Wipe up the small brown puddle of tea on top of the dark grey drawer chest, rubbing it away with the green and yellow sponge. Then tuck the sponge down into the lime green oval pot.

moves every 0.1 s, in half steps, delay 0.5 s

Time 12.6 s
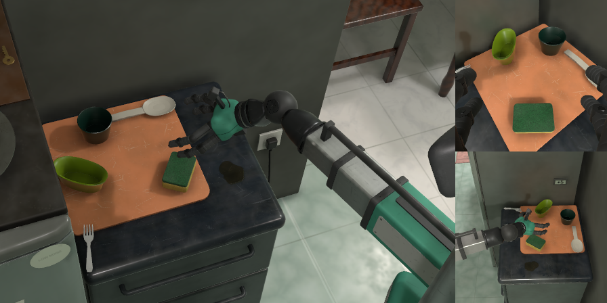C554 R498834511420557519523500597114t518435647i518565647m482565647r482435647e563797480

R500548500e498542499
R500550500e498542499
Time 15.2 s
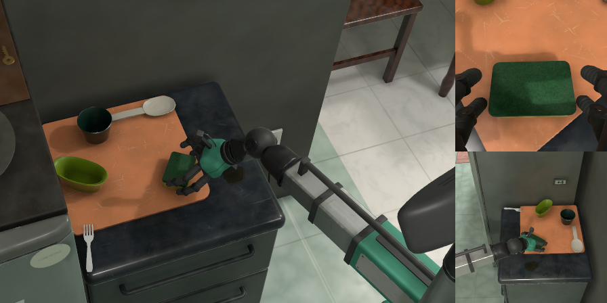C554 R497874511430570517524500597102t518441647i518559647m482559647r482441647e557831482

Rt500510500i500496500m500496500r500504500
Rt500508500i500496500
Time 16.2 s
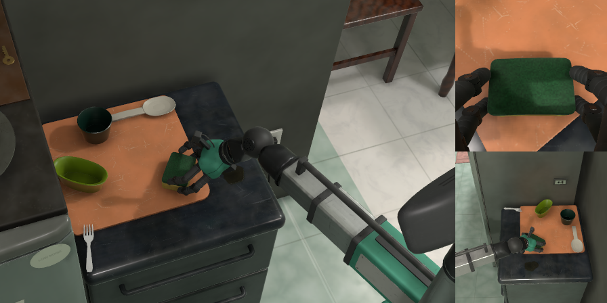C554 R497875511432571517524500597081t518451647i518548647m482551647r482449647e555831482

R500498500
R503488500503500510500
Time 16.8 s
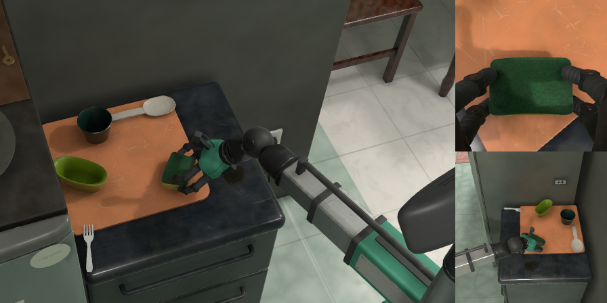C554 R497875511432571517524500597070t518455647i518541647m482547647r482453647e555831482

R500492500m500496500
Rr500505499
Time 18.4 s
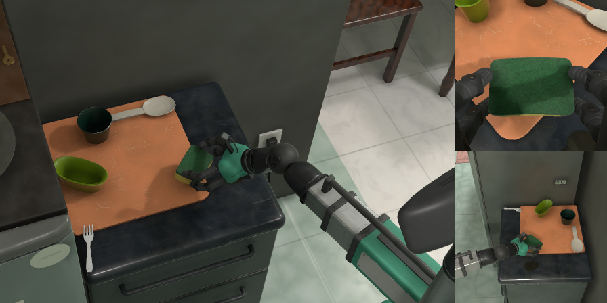C554 R509867509426559534542500591078t518453647i518547646m482548646r482453647e569831471

R533508503497518495500
R513522513490508490500
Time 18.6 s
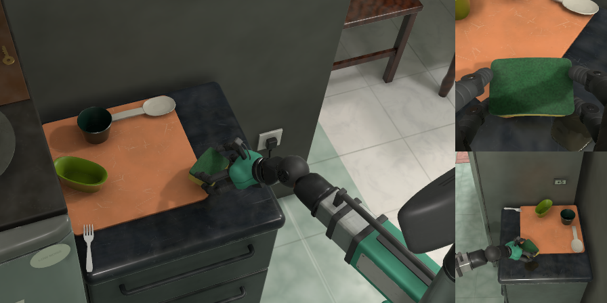C554 R518867507433559545556500583078t518453647i518547646m482547646r482453647e574831463

R498536519482502484500
R489542524478500483500m500496500
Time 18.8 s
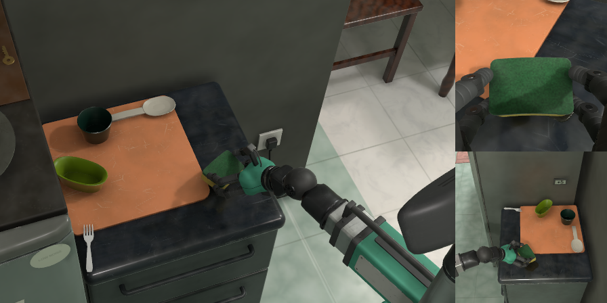C554 R526868506441559554568500573078t518453647i518547646m482547647r482453647e578831455

R485538526480500484500
R484524536489500489500
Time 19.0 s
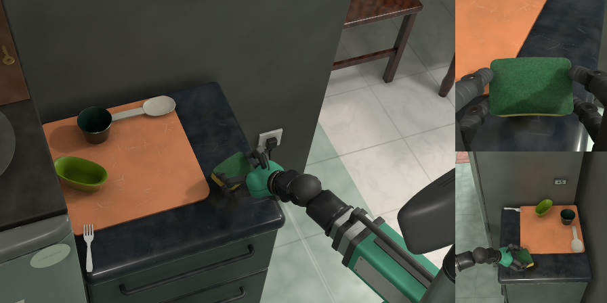C554 R531868506446560559574500567078t518453647i518547646m482547647r482453647e581831451

R482508549
R479502560
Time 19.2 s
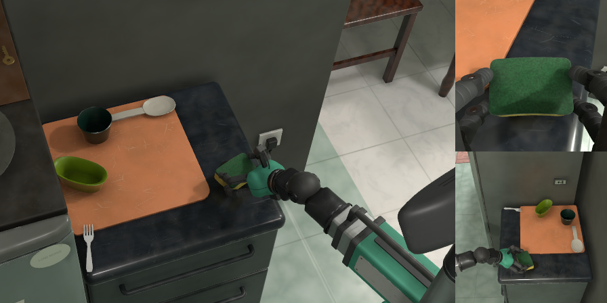C554 R532871508451565557576500565078t518453647i518547646m482546647r482453647e580831453

R475502564m500496499
R478500554
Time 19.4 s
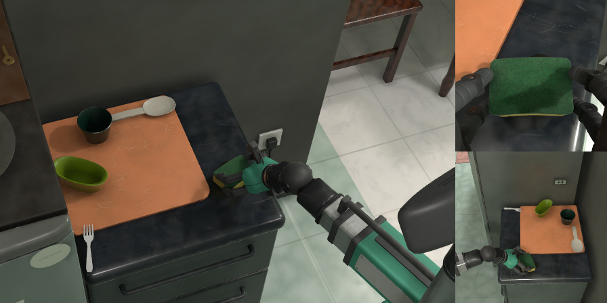C554 R531876510455573552576500565078t518453647i518547646m482547647r482453647e576831458

R484500536
R502500501m500497500
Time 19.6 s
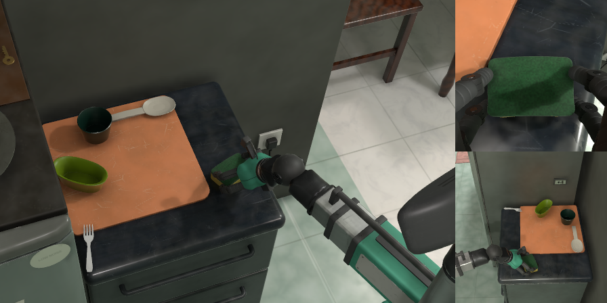C554 R529878514458576549576500565078t518453647i518547646m482546647r482453647e572831464

R516500467t500501499
R528498438
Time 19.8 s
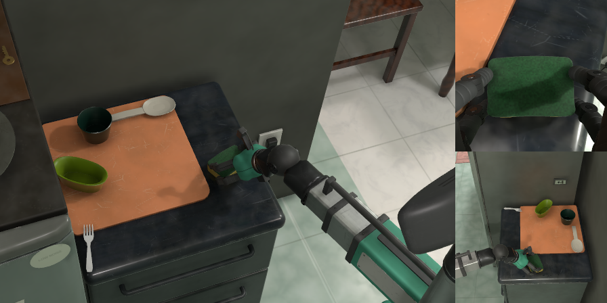C554 R527878521458576549576500565078t518453647i518547646m482546647r482453647e569831470

R534500425
R532500431
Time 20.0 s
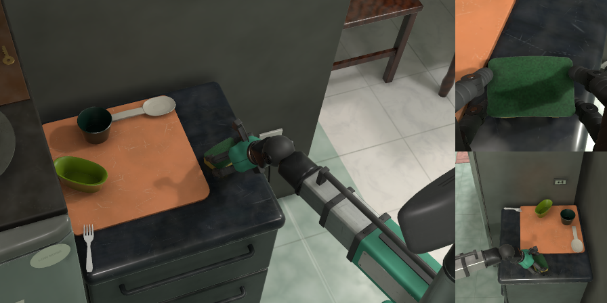C554 R524878526458576549576500565079t518453647i518547646m482546646r482453647e566831476

R521500453i500499500r500505499
R505500494
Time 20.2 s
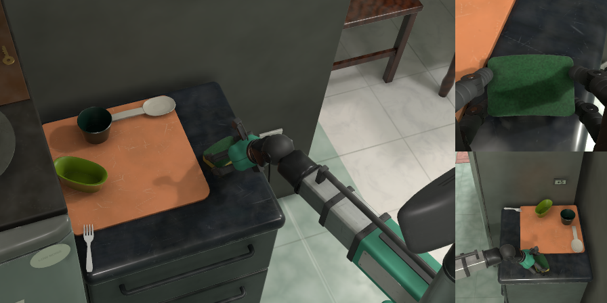C554 R525878525458576549576500565079t518453647i518547646m482547646r482453647e566831477

R491502531t500500501m500497501
R479502560r500504500
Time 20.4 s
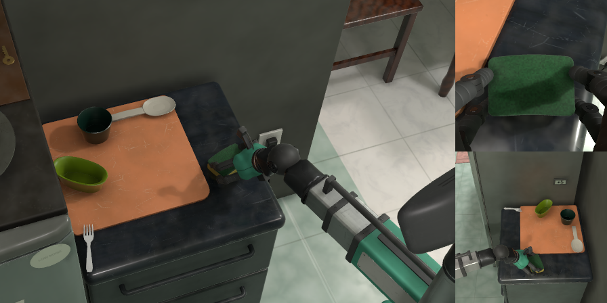C554 R528878518458576550576500565078t518453646i518547646m482547646r482453647e569831471

R472500575
R472500572
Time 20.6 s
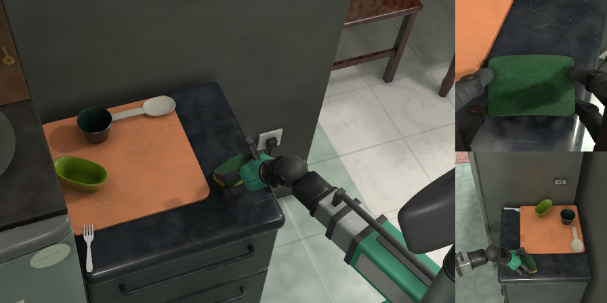C554 R532878511458576550576500565078t518453646i518547646m482547646r482453647e574831463

R477498558t500495500i500504500m500500501r500499501
R483492535505500504500t500493500i500506500m500502500r500497501
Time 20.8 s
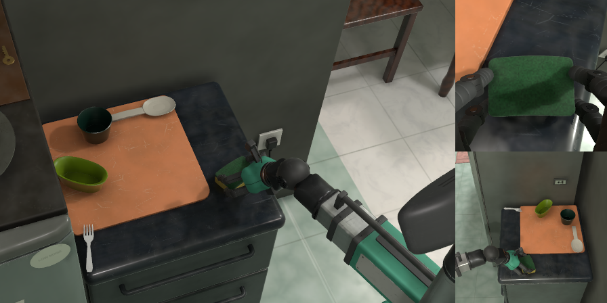C554 R532878512458576550576500565078t518453646i518547646m482547646r482454646e575831461

R489484517510500510500m500502500r500497501
R495474506513500513500t500498500i500502500m500501500r500498501
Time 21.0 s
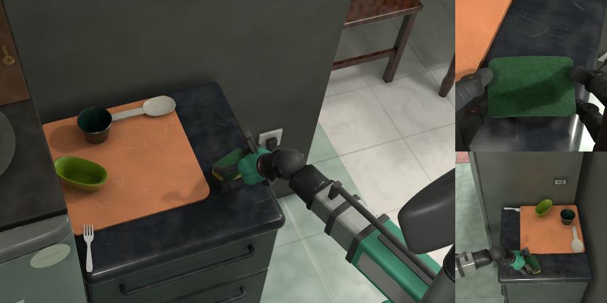C554 R529878519458576549576500565078t518453647i518547646m482548647r482454646e572831467

R495472506516500512500r500499500
R490474510513500510500
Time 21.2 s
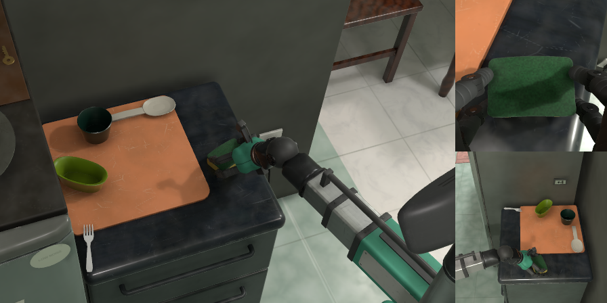C554 R526878526458576549576500565078t518453647i518547646m482548647r482453646e568831475

R486480514511500509500
R482484519508500506500m500499500
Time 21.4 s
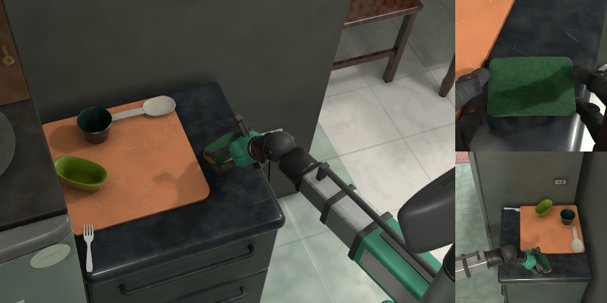C554 R524877530456574551576500565087t518448647i518551647m482550647r482450647e567831479

R481486521506500505500
R481492524m500499499
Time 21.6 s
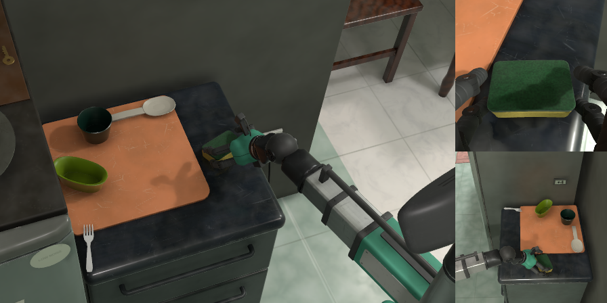C554 R524874530453569555576500565089t518447647i518552647m482552647r482448647e568831478

R481496524502500501500
R479496524502500501500
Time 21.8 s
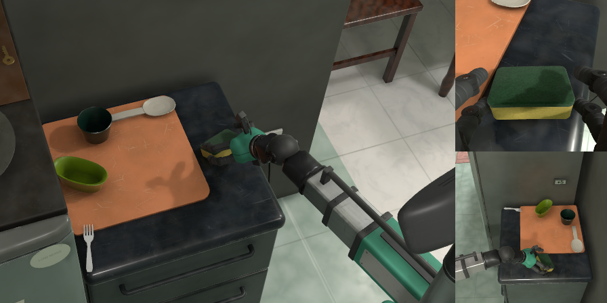C554 R522871532450565558576500565089t518447647i518552647m482552647r482447647e569831477

R480496522t500504500i500496500m500496500r500504500
R484498520i500493500m500493501r500506500
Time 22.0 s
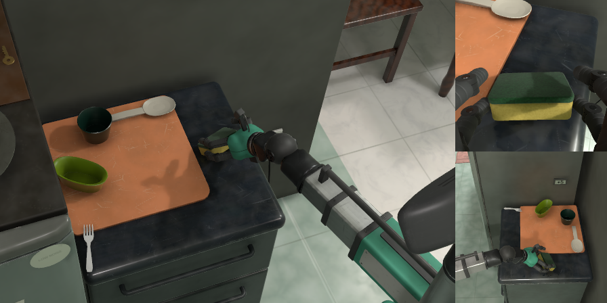C554 R520870534449562559576500565089t518447647i518552647m482552647r482447647e568831478

R486498517t500513500i500480500m500479500r500519500
R491498508502500501500t500501499i500496500m500494500r500504500
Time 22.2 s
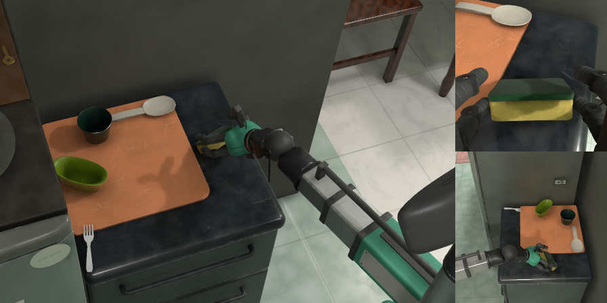C554 R518869537448561560576500565089t518448647i518552647m482552647r482447647e566831480

Rt500510499i500485499m500482499r500518499
R500500500t500495500i500509500m500505500r500498500
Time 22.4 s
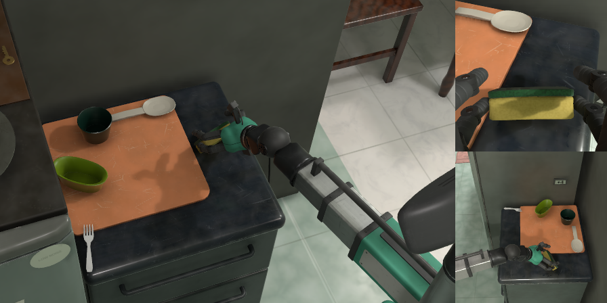C554 R516868539448560560576500565089t518448647i518552647m482552646r482447647e564831482

Rr500498500
Rm500507500r500495500
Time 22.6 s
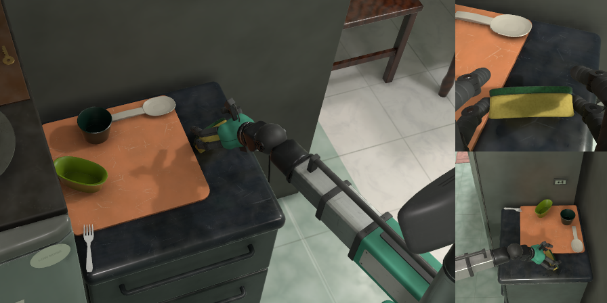C554 R514868541448560560576500565081t518451647i518548646m482550646r482449647e562831484

hold
hold
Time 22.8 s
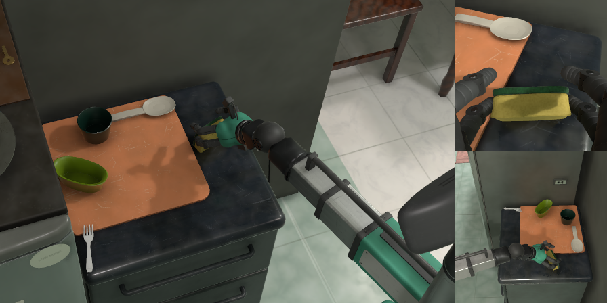C554 R513868542448560561576500565069t518455647i518540647m482545647r482453647e561831485

Ri500501500
R500498500m500498500r500502500
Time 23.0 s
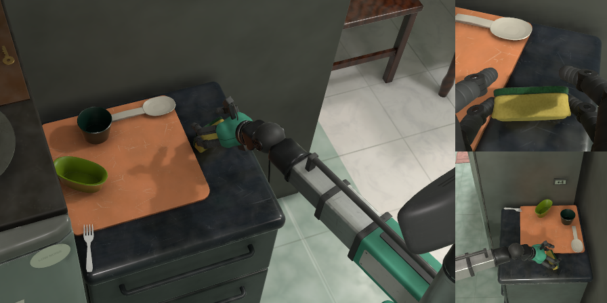C554 R513868542448560561576500565068t518456647i518540647m482546647r482453647e561831485

R500486500m500497500e499484502
R500470500r500503500e499468502
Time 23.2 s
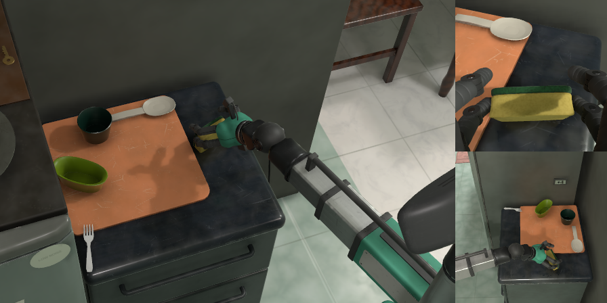C554 R513868542448560561576500565079t518452647i518547647m482551647r482450647e561831485

R500460500m500496500r500504500e499460502
R500464500m500496500e499464502
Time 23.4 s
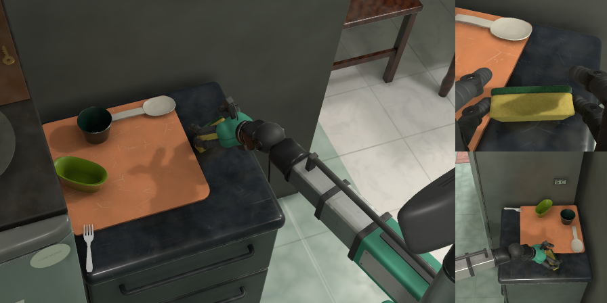C554 R513868542448560561576500565080t518452647i518548647m482552647r482449647e561831485

R500478500m500495500r500504500e499476502
Rr500504500
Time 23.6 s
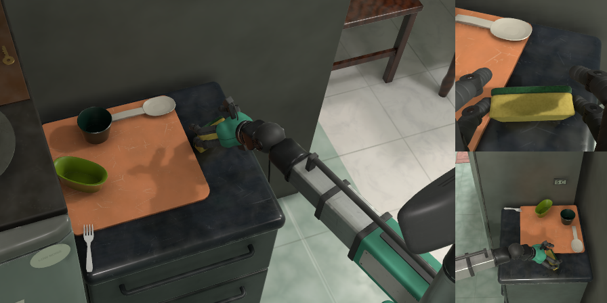C554 R513868542448560561576500565080t518452647i518548647m482552647r482449647e561831485

hold
Rm500496500r500504500
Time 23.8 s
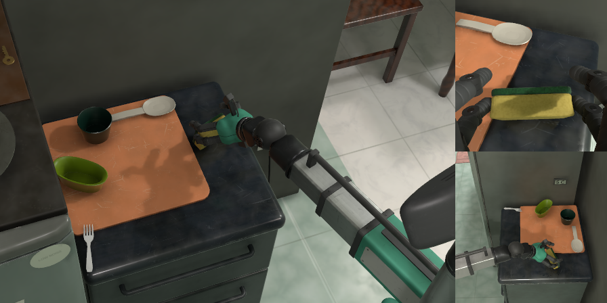C554 R513864542448560561576500565080t518452647i518548647m482551646r482449646e561828485

Rm500496500r500504500
hold
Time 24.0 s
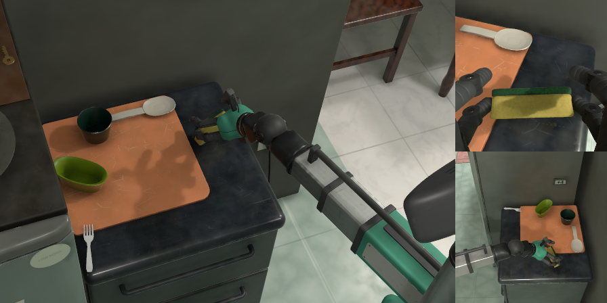C554 R513860542448560561576500565080t518452647i518548647m482551646r482450646e561824485

R491492495502494504500m500496501
R476478489508482509500
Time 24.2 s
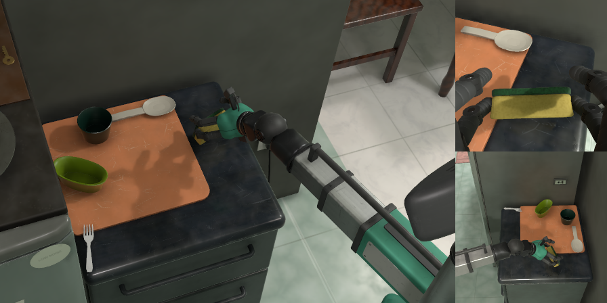C554 R513860542448560561576500565080t518452647i518548647m482550646r482450646e561823485

R462466480514468514500m500496501r500504501
R453458476515460517500m500496500
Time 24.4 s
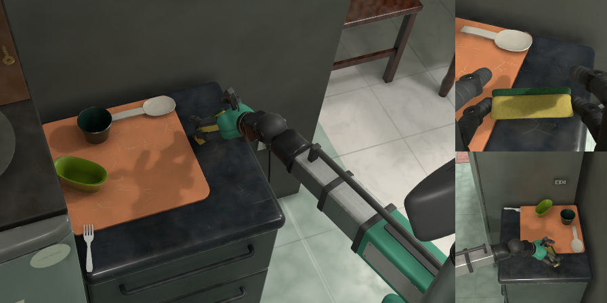C554 R513860542448560561576500565080t518452647i518548647m482549646r482451646e561823485

R447460476514458518500
R445468477510456516500r500504500
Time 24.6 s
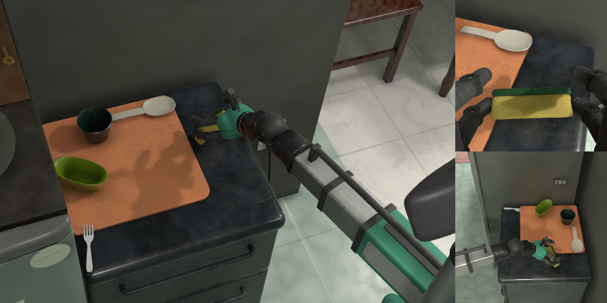C554 R513860542447559561575500566080t518452647i518548647m482549646r482451646e561823485

R440480479504452511500
R436488478501448506500
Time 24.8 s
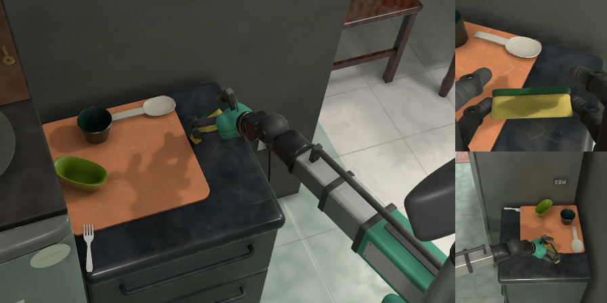C554 R510857540439555558569500572081t518452647i518548647m482549647r482451646e562823485

R430496476500446503500
R424498474500444500500
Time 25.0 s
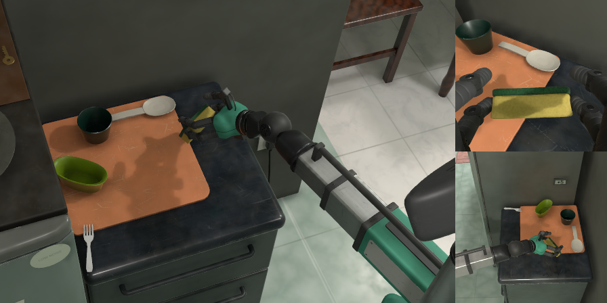C554 R504852537428547550557500582081t518452647i518548647m482548647r482451647e563823486

R423500472500442500500
R420500473500438500500
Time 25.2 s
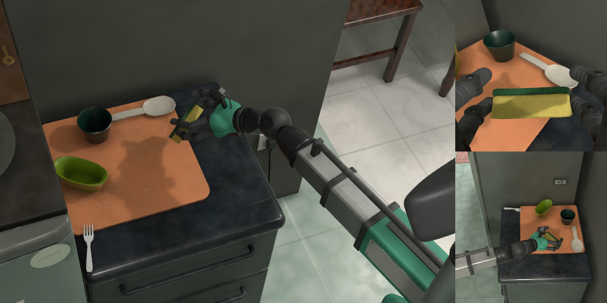C554 R497849534418542539542500591081t518452647i518548647m482548647r482452647e563823489

R418500471498438499500
R418500471498440499500m500497500r500503500
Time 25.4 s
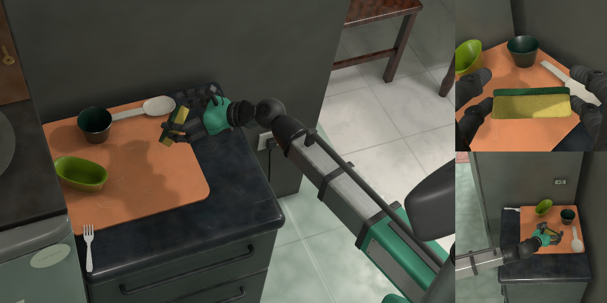C554 R490848531411541522524500597081t518452647i518548647m482548647r482452647e560823496

R423500472500442500500
R426500475500446500500
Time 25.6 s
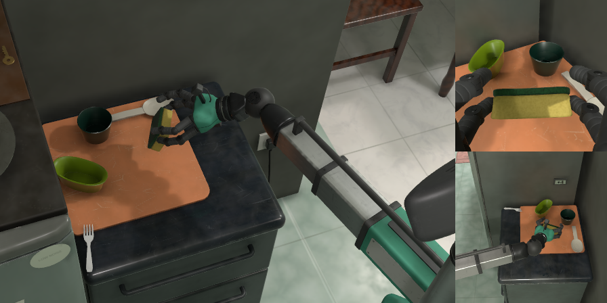C554 R481848527409540503503500600081t518452647i518548647m482548647r482452647e554823503

R427500476498448499500
R432500477500450497500m500498500
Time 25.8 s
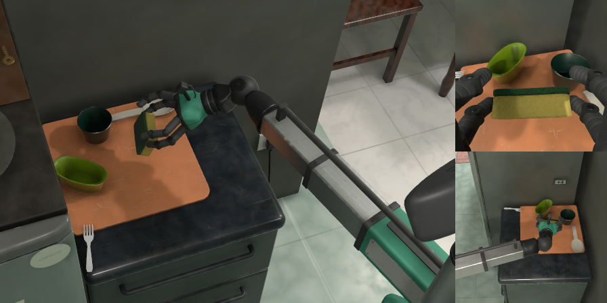C554 R472848523410540482480499598081t518452647i518548647m482548647r482452647e545823513

R435502477501452498500r500502500
R436504478501456498500
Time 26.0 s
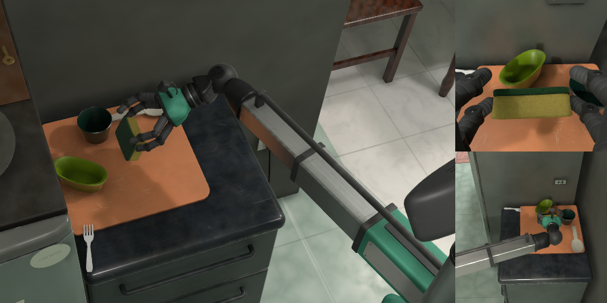C554 R464848519417540462458500591081t518452647i518548647m482548647r482452647e533823521

R442506480501460498500
R452506483501466498500
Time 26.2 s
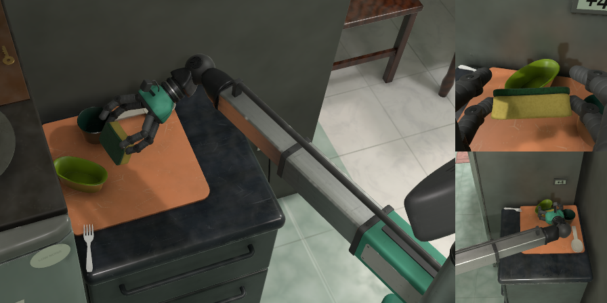C554 R456848516426541446441500581081t518452647i518548647m482548647r482452647e521823529

R467504487501478498500
R487502494500490500500
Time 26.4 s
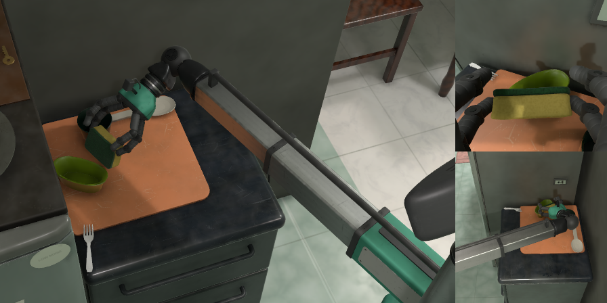C554 R449848513438541433427500568081t518452647i518548647m482548647r482452647e507823534

R498500499
hold
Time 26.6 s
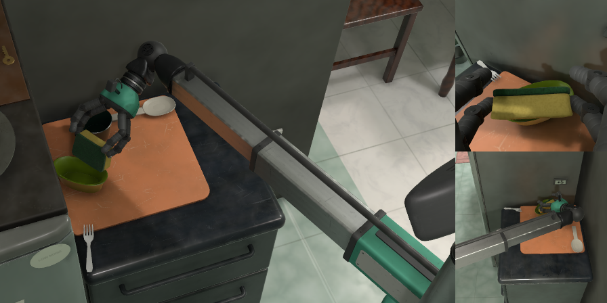C554 R442849510450542424416500555081t518452647i518548647m482549647r482452647e493823538

hold
hold
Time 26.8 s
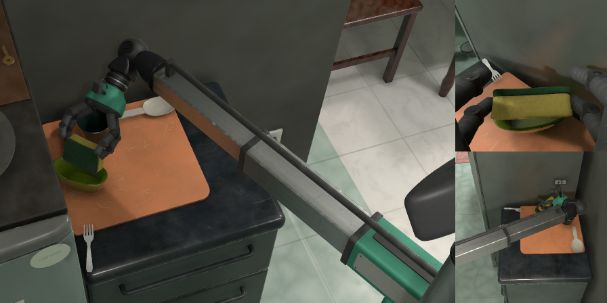C554 R437849508460543419411500545081t518452647i518548647m482549647r482451647e482823540

R500508497503498500500
R500516497507496498500
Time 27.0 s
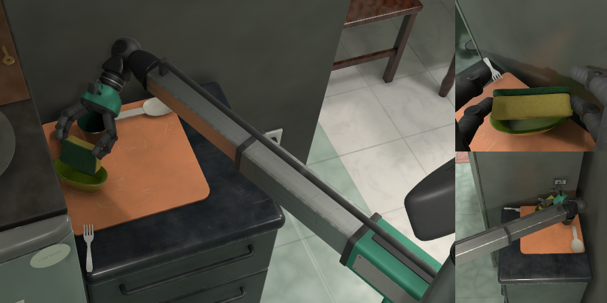C554 R437849508462543418409500542081t518452647i518548647m482549647r482451647e478823541

R497522495509498495500
R496524492513500493500
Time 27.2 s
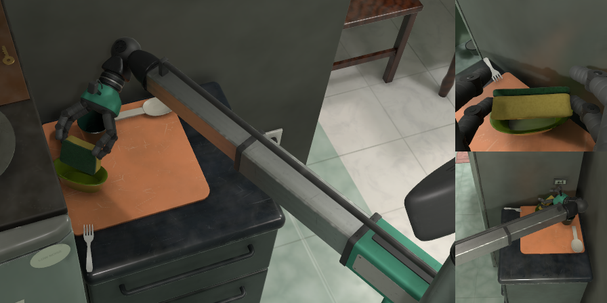C554 R437849508462543418409500542081t518452647i518548647m482549647r482451647e478823541

R496528489515500494500
R496528489515500494500
